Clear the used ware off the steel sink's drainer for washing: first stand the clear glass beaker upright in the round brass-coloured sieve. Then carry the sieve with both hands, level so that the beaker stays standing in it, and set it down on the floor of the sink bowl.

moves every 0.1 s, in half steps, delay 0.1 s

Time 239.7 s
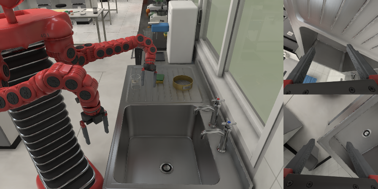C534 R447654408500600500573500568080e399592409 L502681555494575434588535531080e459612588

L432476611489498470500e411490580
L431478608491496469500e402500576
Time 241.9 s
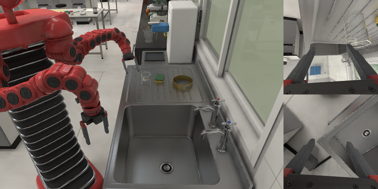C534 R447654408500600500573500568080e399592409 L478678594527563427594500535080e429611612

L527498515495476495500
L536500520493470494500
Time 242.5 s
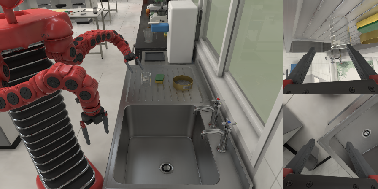C534 R447654408500600500573500568080e399592409 L489678599551556434580499561080e427612613

L555530479495478497500
L551538462
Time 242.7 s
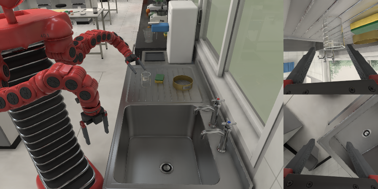C534 R447654408500600500573500568080e399592409 L494681598557554437574500567080e429613612

L547542452
L544542451
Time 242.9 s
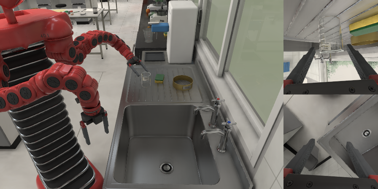C534 R447654408500600500573500568080e399592409 L500686593557553438573500568080e433616610

L535532461
L522520471
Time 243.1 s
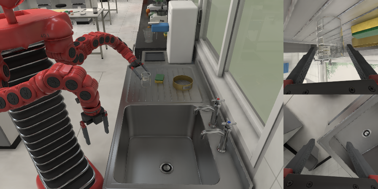C534 R447654408500600500573500568080e399592409 L503689589557553438574500568080e436618608

L512508486
L503502495
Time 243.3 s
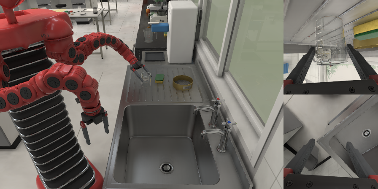C534 R447654408500600500573500568080e399592409 L504690588557553438573500568080e438619607

hold
hold
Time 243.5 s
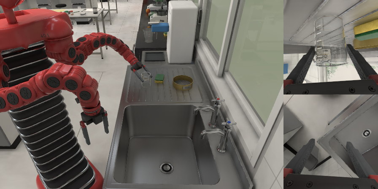C534 R447654408500600500573500568080e399592409 L504690588557553438573500568080e438619607

hold
L498496500500500500487
hold
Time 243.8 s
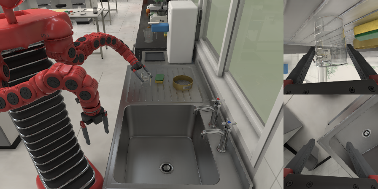C534 R447654408500600500573500568080e399592409 L504690588557553438573500568079e438619607

hold
hold
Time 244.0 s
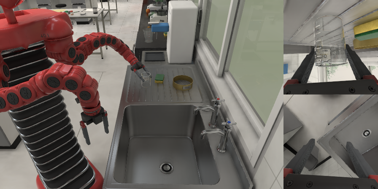C534 R447654408500600500573500568080e399592409 L504690588557554438573500568067e438619606

L496498501
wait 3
L498496500500500498496
hold
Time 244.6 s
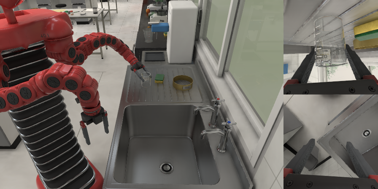C534 R447654408500600500573500568080e399592409 L504690588558553438573500568067e438619607

L498494500
L498480501500500500504
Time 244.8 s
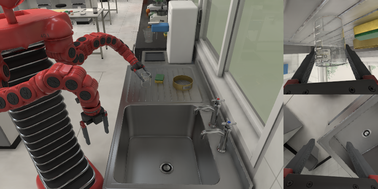C534 R447654408500600500573500568080e399592409 L504690588558553438573499568067e438619607

L496460501
L496434499
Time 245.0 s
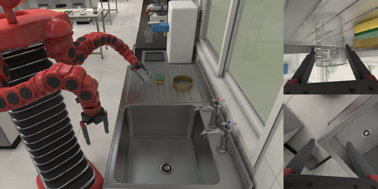C534 R447654408500600500573500568080e399592409 L504688588558554439573499568066e438616606

L500416498500500500500
L520422503500494500500e502444484
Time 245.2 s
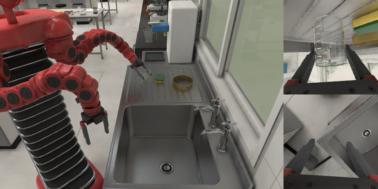C534 R447654408500600500573500568080e399592409 L504681588558554439573499569066e438609606

L538442504500490500500e497480479
L555460504498484500500e494504474
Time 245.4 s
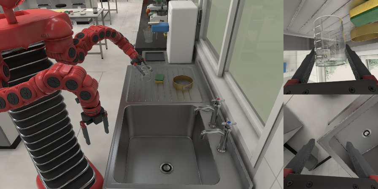C534 R447654408500600500573500568080e399592409 L509675589560555441570499571066e438605604

L582474502499474498500e512520470
L607486503499466498500e532520463
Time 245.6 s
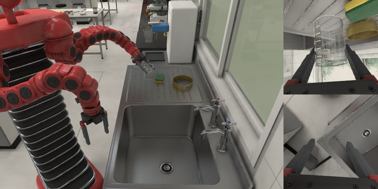C534 R447654408500600500574500568080e399592409 L516673589564554446565500576066e439606602

L625494503499460498500
L629496504499458498500
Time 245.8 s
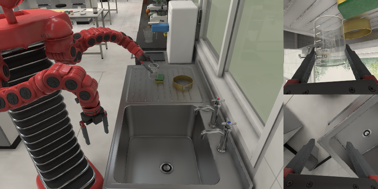C534 R447654408500600500574500568080e399592409 L525673589569554451558500581066e443608598

L629498504500456500500
L627498506500454500500e562520444
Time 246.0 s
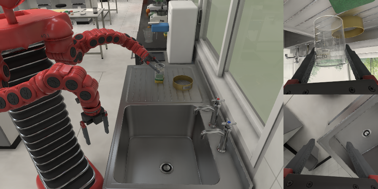C534 R448654408500600500573500568080e399592409 L536673589574554460548500588066e449610595

L621498502500452498500
L617496501500450498500
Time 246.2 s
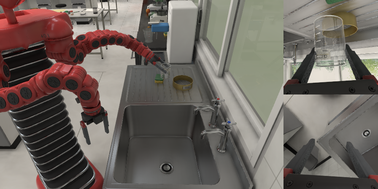C534 R447654408500600500573500568080e399592409 L548673590579554470535501594066e455612590

L610496497502450499500
L602496495502450499500
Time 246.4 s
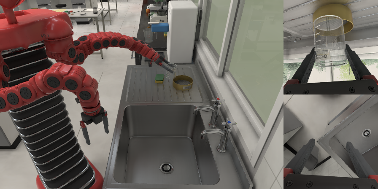C534 R447654408500600500574500568080e399592409 L560674590583554485518501598066e461612584

L589496492502454499500
L577496491500458498500
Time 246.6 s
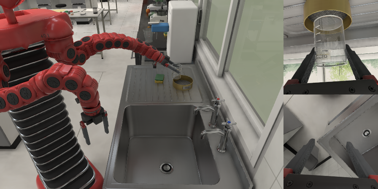C534 R448654408500600500573500568080e399592409 L568674589584554496505500600066e468613577

L560496493500466498500
L541496492500474500500
